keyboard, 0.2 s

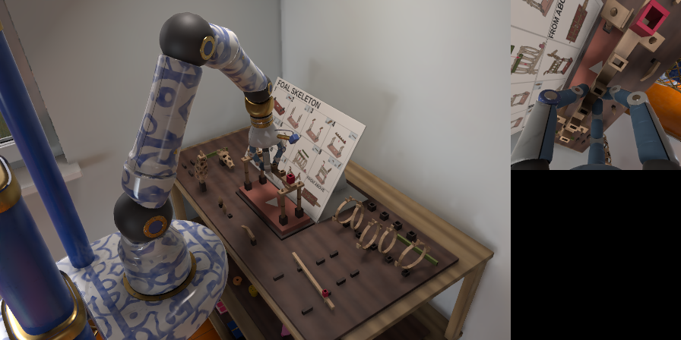R -3 663 964, 7 100 5, -85 8 -51, 15, tips 0 -20 147, 11 8 144, -10 8 145. Base. Camera 833, -3 57 82, 100 6 0

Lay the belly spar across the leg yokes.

> f5 x15
